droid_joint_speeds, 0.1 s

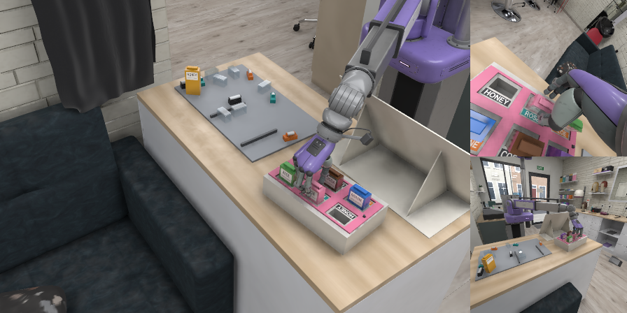R joints -27 90 227 -14 -63 28, 765 346 996, -12 0 -99, 99 4 -12, 38, tips 15 21 122, 24 74 123, 6 74 123, -8 31 77, -18 32 68. Torso joints 709. Base. Camera 1453 959 1869, -44 -61 -65, -82 58 1

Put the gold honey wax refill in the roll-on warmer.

[0.12, 0.17, -0.056, -0.13, -0.25, 0.30, 0.56, 0.000, 0.000, 0.000, 0.000, 0.000, 0.000, 0.000, 0.000, 0.000, 0.000, 0.000, 0.000, 0.000, 0.000, 0.000, 0.000, 0.000, 0.000, 0.00]
